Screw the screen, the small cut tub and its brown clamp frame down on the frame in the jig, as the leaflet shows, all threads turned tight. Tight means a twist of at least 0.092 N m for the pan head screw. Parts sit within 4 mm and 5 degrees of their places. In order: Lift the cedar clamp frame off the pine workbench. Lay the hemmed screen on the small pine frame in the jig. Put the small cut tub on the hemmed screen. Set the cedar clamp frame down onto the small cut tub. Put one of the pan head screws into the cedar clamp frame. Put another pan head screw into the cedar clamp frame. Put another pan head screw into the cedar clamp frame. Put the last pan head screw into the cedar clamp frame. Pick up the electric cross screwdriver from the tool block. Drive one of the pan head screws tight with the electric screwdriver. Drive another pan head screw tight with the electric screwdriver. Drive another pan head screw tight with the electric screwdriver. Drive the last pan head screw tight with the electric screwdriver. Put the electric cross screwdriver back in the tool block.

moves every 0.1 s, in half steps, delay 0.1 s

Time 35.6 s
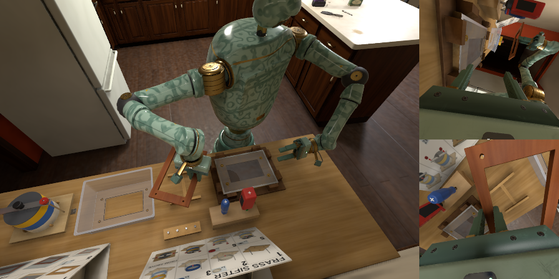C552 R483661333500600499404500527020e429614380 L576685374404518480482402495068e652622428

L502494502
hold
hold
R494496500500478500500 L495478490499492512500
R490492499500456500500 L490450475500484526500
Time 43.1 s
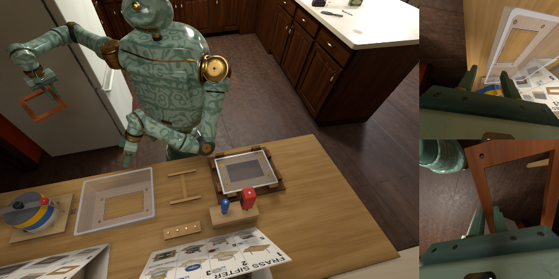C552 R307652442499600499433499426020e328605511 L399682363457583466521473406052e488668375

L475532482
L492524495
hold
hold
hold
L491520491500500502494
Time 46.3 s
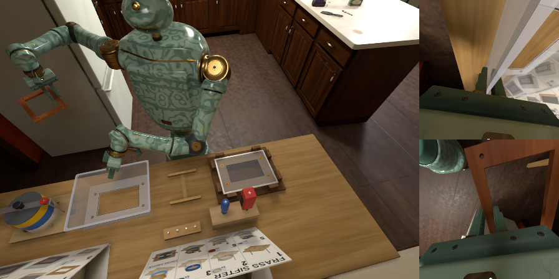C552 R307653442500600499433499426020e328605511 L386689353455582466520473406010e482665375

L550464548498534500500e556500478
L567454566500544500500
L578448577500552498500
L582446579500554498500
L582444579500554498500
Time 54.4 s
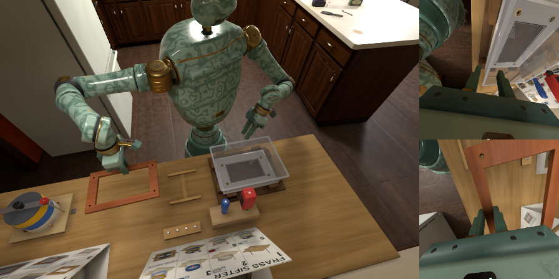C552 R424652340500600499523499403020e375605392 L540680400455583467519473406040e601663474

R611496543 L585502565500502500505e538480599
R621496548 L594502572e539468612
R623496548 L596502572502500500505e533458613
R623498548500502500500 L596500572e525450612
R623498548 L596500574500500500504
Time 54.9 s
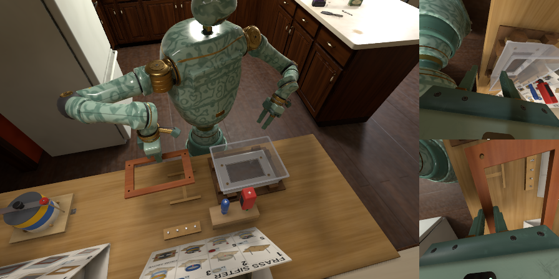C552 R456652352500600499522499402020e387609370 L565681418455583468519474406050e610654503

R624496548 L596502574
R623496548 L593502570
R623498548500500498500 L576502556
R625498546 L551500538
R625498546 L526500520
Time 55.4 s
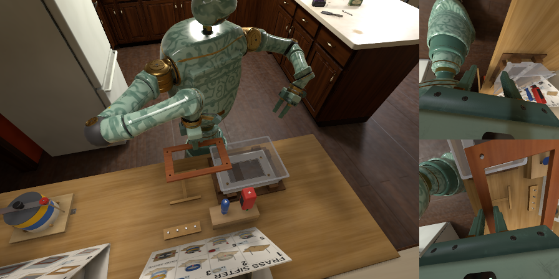C552 R489651365500600499522499402020e422613346 L586681434455583467520473406054e611636525

R624500548 L509500507502502500503
R624512548500502498500
R621526546 L498500500500500500500
R613548543 L498500502
R599568538
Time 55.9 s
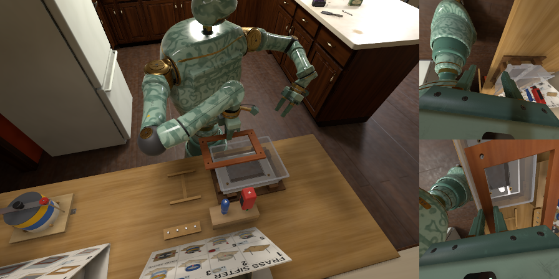C552 R521657378499600499521499402020e461617343 L587681435454583468519474405057e611635525

R580592531
R562612523
R539624515
R521624508
R508604503e499552516
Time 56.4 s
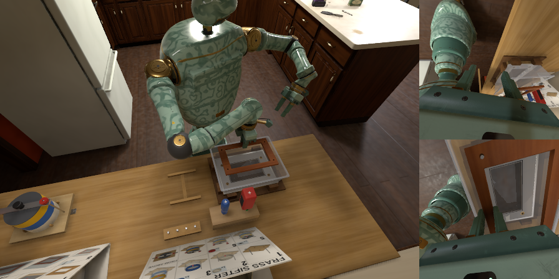C552 R536686383500600500521500402020e473634349 L587681435454583468519474405057e611635525

R502576500e495532510
R498542500e496516504
R498514500
hold
hold
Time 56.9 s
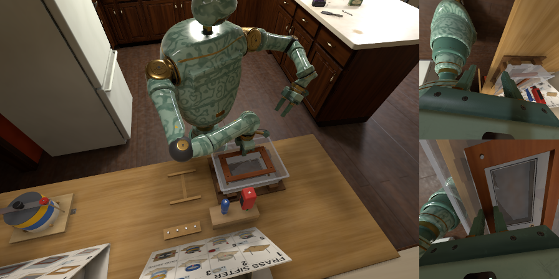C552 R536697384500600499521499402020e472638350 L587681435454583468519474405057e611635525

hold
R500512496
R501524492
R499530492498502500500
R499530492
R500526494
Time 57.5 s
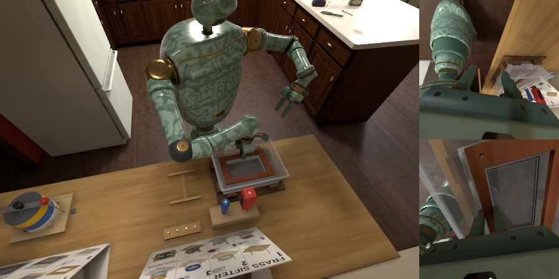C552 R536703382500600499520499402020e472641351 L587681435454583468519474405057e611635525

R500520498
R498518500
R498514502
R500508500e500498500
R500502500500500500510e502494498
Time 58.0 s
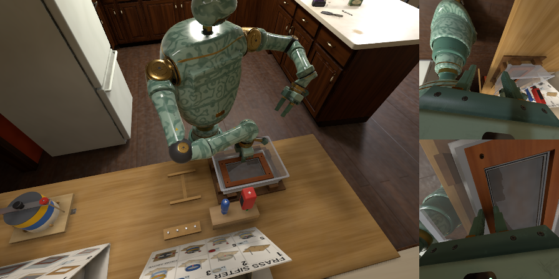C552 R536707381501600499520499402020e471643352 L587681435454583468519474405057e611635525

R500500500500500500509
hold
hold
R498496500
R498478500
R498456498
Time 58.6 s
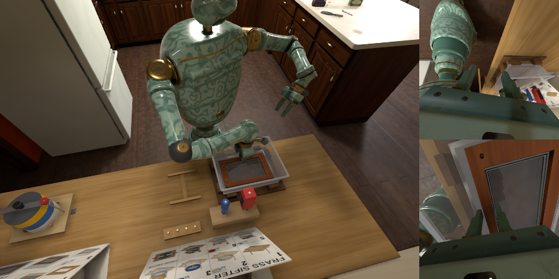C552 R536706381501600499520499402029e471642351 L587681435454583468519474405057e611635525

R487438483500494500500
R473430464500486502500
R457432438500476502500
R443438417502466500497
R435442408502464500500
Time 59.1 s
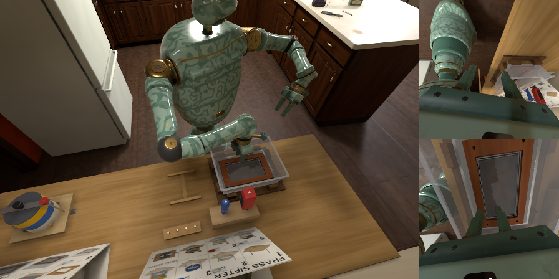C552 R528688369501600499537499407027e460628344 L587681435454583468519474405057e611635525

R433442408500464502500
R433440406500462502500
R433442408502464502500
R433442406500464502500
R433442406500462502497
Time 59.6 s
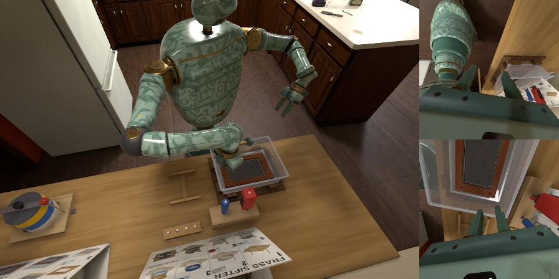C552 R510673344501600499566499425026e437613342 L587681435454583468519474405057e611635526

R435442406500462500500
R433444406500462500500
R432458404500462502500
R430476400500460502497
R433516406500462502500
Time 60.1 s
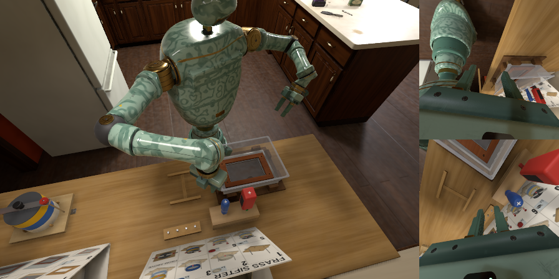C552 R492660318501600500588500452020e425605345 L587681435454583468519474405057e611635526

R443556417500468502500
R459592442500478502500
R475616466498484500500
R487626485
R496626496
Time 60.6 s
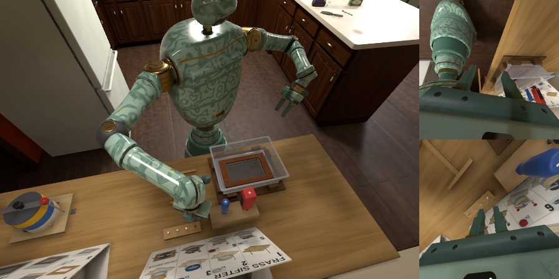C552 R481684304500600501595500470020e424614345 L587681435454583468519474405057e611635526

R502604500
R502576502
R502540502
hold
hold
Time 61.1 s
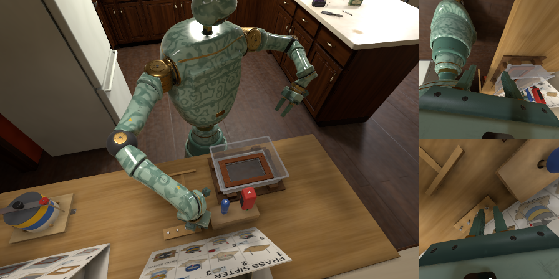C552 R481701303500600500595500470020e428622345 L587681435454583468519474405057e611635525

R500500502
R498504502500500500497
R492518499
R486532499500498500500
R490536499
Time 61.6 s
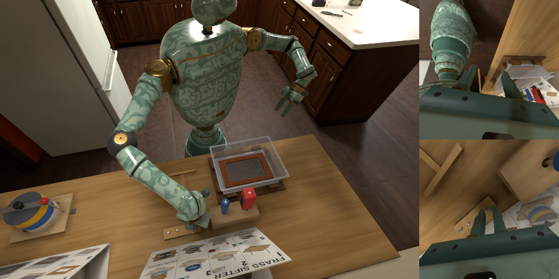C552 R480705303500600500596500470017e427623345 L587681435454583468519474405057e611635525

R496532500
R498518500
R500506502500500500483
hold
hold
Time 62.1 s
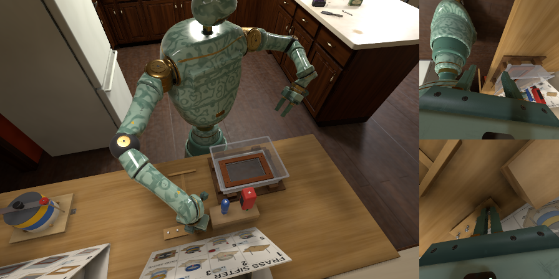C552 R479709303500600500596500471008e428626345 L587681435454583468519474405057e611635525

hold
R500496500
R500478500
R500454500
R500428500
R500410502
R511396517
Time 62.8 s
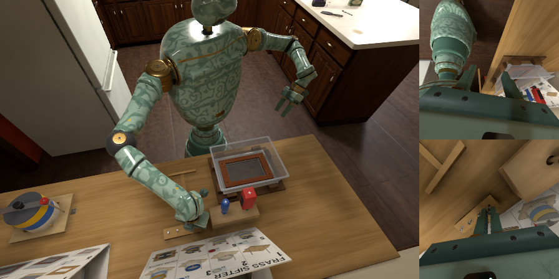C552 R480698303500600500596500471008e425619345 L587681435454583468519474405057e611635525

R523392538
R543408566
R559432589
R568450602
R574460604
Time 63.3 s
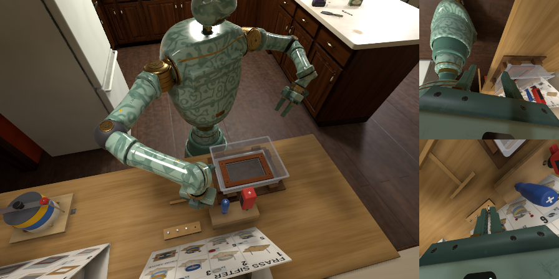C552 R490674319500600499596500471008e424610345 L587681435454583468519474405057e611635525

R580472603
R586484601
R593502596
R597514592500500500500
R599526586
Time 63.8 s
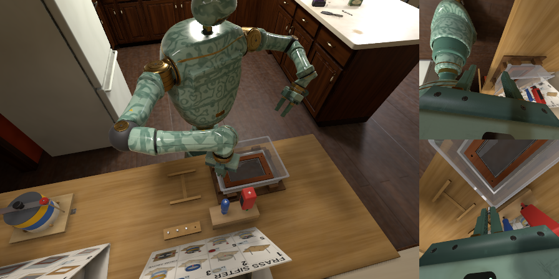C552 R512670345500600500596500471008e444610341 L587681435454583468519474405057e611635525

R600532582
R602536583
R602536583
R602534581
R602536579e609538543
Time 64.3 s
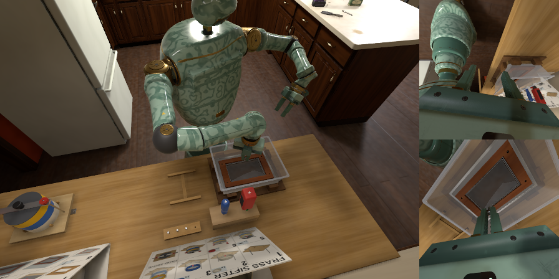C552 R539679367499600500596501471008e474617346 L587681435454583468519474405057e611635525

R598546578
R587556569
R556564547
R524562522
R505540506
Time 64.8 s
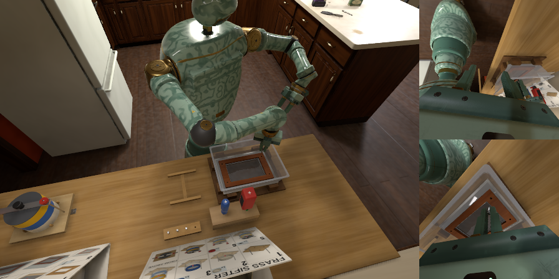C552 R560693383499600500596501471008e494628358 L587681435454583468519474405057e612635525

R502514500
hold
hold
R502506500
R502512500
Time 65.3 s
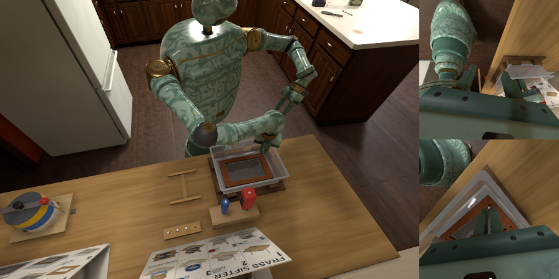C552 R560696383500600500596500471008e494629359 L587681435454583468519474405057e612635526

R502514500
R500514500
R500516500
R498516500
R498510500
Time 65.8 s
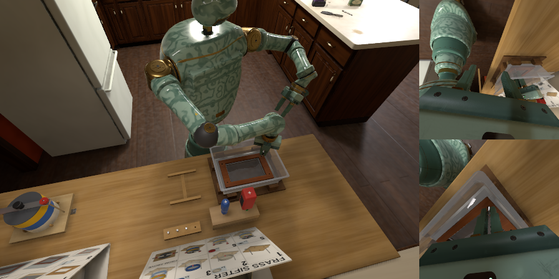C552 R561700383500600500596500471008e494631360 L587681435454583468519474405057e612635525

hold
hold
R498502500
R498494500
R498486500
R500480500
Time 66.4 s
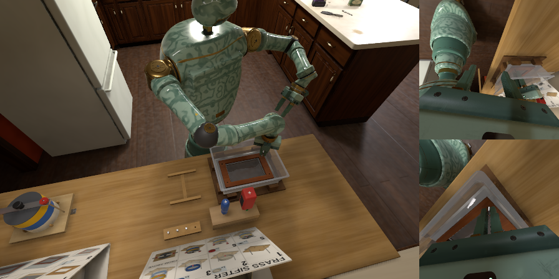C552 R561699383500600500596500471008e494630359 L587681435454583468519474405057e612636525

R500486502
hold
hold
hold
R498500498494500502500
R498500498488500505500
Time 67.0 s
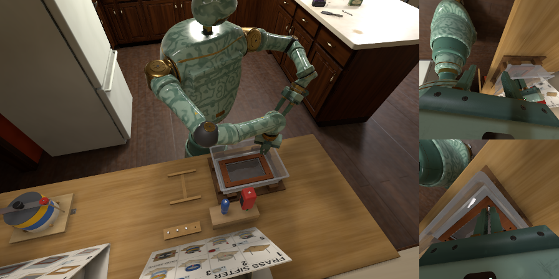C552 R561697383500600499596500471008e495629359 L587681435454583468519474405057e612635526

R498502498483500507500
R498502498485500507500
R498506498492500503500
R498510500
R498514500
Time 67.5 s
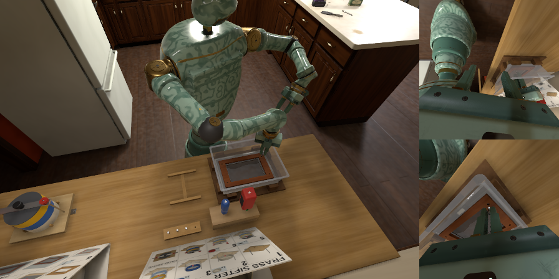C552 R560699383495599489596501471008e498627362 L587681435454583468519474405057e612635525

R500516500
R500510502
hold
R498508502500500500500
R498508500
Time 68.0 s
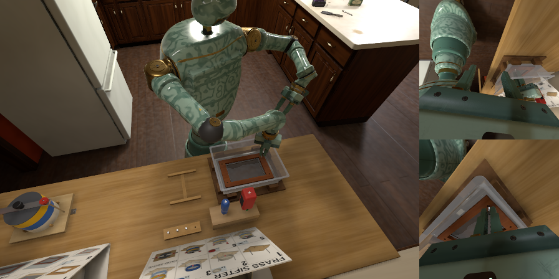C552 R560700383495599488596501471008e499628362 L587681435454583468519474405057e612635525

R498506500
R498500500
R498492500e496502498
R498484500
R498480502
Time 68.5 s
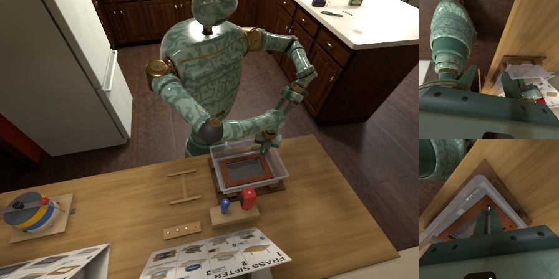C552 R560699383495599488596501471008e498628362 L587681435454583468519474405057e612635526

R500486502
hold
R500498500
hold
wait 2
R500502502
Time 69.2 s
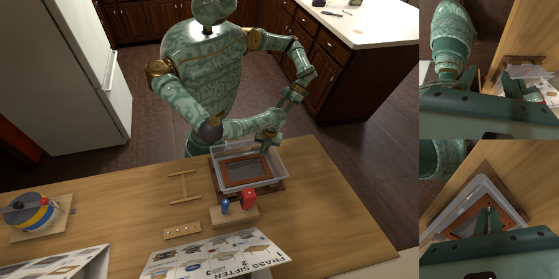C552 R560697383495599488596501470008e498627361 L587681435454583468519474405057e612635525

R502504504
R502504506
R502504506
R502508504
R500510502
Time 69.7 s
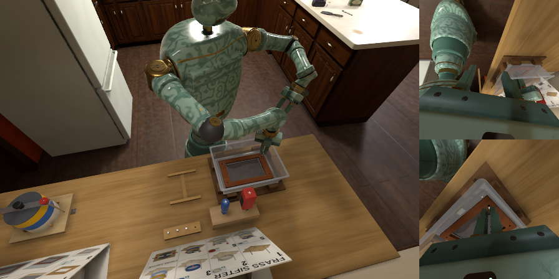C552 R561699384495599488596501471008e499628362 L587681435454583468519474405057e612635525

R498514502
R498516502
R500512500
hold
hold
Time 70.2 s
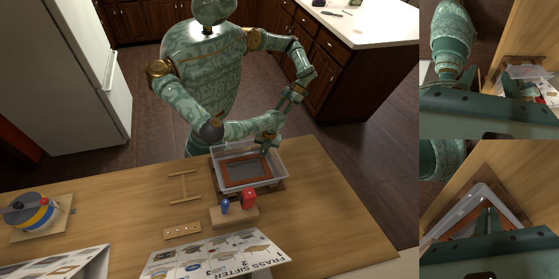C552 R561702384495599488596501471008e499629363 L587681435454583468519474405057e612635525

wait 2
R498500502
R498502502
R498510500
R498514500
hold
R500502502500500500510
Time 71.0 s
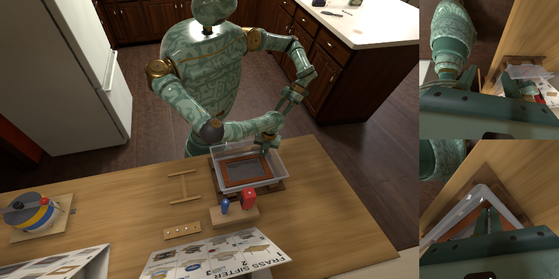C552 R561704384495599488596501471008e499631363 L587681435454583468519474405057e612635525

hold
hold
hold
R500496500
R498478500
R492460495
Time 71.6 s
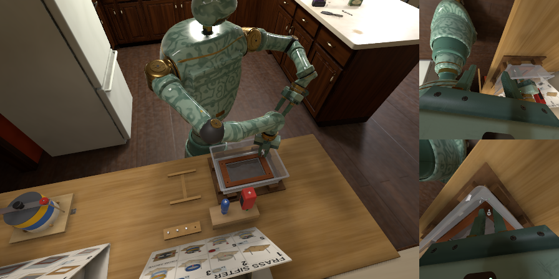C552 R561703384495599488596501471018e499630363 L587681435454583468519474405057e612635525

R466458475
R434464450502502500500
R413466435504502498500e407482436
R403466430504500498500
R401464430504500500500
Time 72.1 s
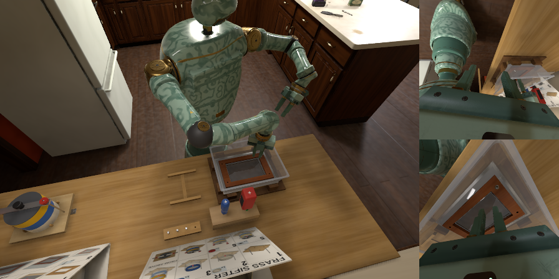C552 R546693373497599490595500470018e480623349 L587681435454583468519474405057e611635526

R403464430504500500500
R404464428504500500500
R402464428504500500500
R401464430504500500500
R403466430504500500500
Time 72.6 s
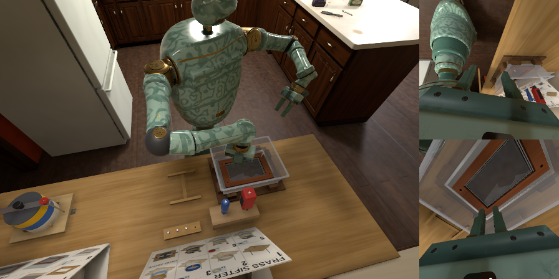C552 R520683354498600493595500470018e449614341 L587681435454583468519474405057e611635526

R404470426504500500500
R406478422504500500500
R408490416504500500500
R413502413
R417514409502500500500
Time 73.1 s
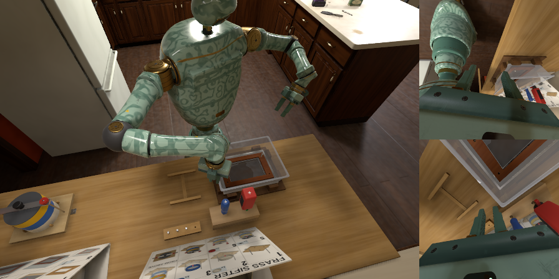C552 R495678333499600497595500470018e424611345 L587681435454583468519474405057e611635526

R423524407502500500503
R427534406502500500500
R431542406502500498500
R442562419
R453580436500500500500
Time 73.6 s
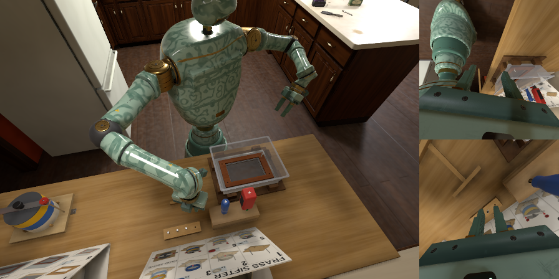C552 R476686308500600500595500470021e418615347 L587681435454583468519474405057e611635526

R473578464
R489564485
R498536498
R500512500
hold
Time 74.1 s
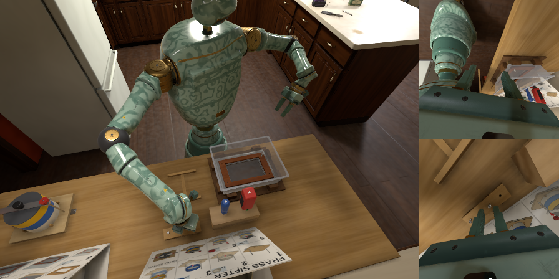C552 R470702301500600500596500470021e421620347 L587681435454583468519474405057e611635525

hold
R502516502500500500497
R502530502
R502534500
R500528500
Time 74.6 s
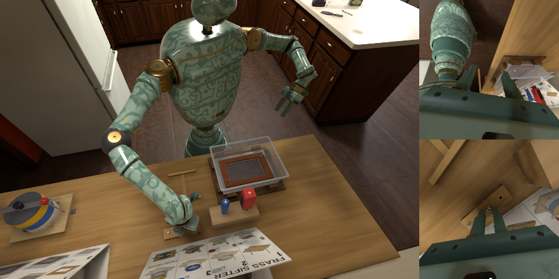C552 R471707301500600500596500470018e423623346 L587681435454583468519474405057e611635525

R500516500
R500504502500500498482
hold
R500498500500500500500
hold
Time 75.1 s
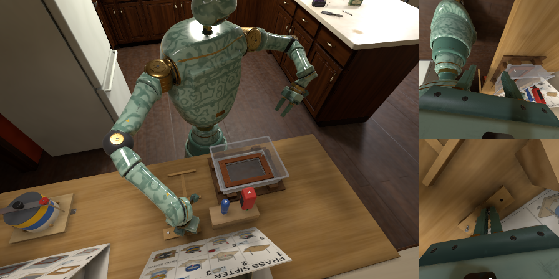C552 R471709301500600500595500470008e423624346 L587681435454583468519474405057e611635525

R500496500
R498478500
R498458500
R500434502
R504418506
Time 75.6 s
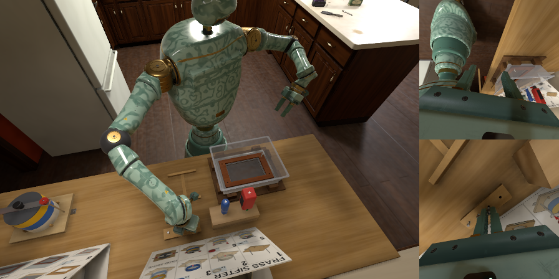C552 R471701301500600500596500470008e421620347 L587681435454583468519474405057e611635525

R519414532
R539418561
R553430583
R563444593
R568454596
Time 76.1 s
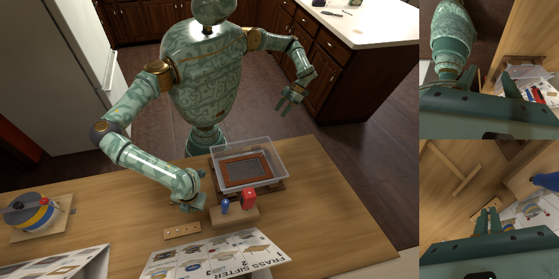C552 R482681317500600499595500470008e417612348 L587681435454583468519474405057e611635525

R577462595
R587472589
R598482580
R607496567
R614506557500500500500
